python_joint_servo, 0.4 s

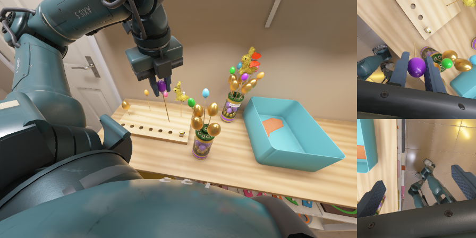R joints 154 57 -132 90 -59 106 -111, 409 -377 485, -1 0 -100, -70 -72 1, 110. L joints 128 67 -89 135 -69 108 -46, 305 269 412, 21 15 -97, 90 -42 13, 25. Torso joints 431. Base. Head 37 46. Camera 94 49 600, 56 42 -72, 60 -80 0
right.servo_j([2.686, 0.989, -2.309, 1.562, -1.037, 1.844, -1.943])
right.gripper.move(0.110)
left.servo_j([2.226, 1.176, -1.555, 2.358, -1.202, 1.886, -0.798])
left.gripper.move(0.025)
torso.move(0.431)
base.move(0.000, 0.000, 0.000)
head.move(0.647, 0.801)

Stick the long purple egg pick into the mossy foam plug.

left.servo_j([2.263, 0.832, -1.529, 2.365, -1.121, 1.760, -0.592])
left.gripper.move(0.022)
